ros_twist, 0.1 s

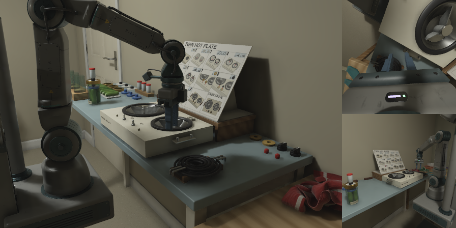R 362 -159 114, 0 0 -100, 80 59 0, 32. Base. Camera -83 -899 412, 49 82 -29, 86 -51 0

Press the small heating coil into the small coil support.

twist: {linear: {x: -0.042, y: -0.073, z: 0.001}, angular: {x: -0.04, y: 0.04, z: -1.46}}
gripper: {position: 0.032}
cmd_vel: {linear: {x: 0.000, y: 0.000}, angular: {z: 0.00}}
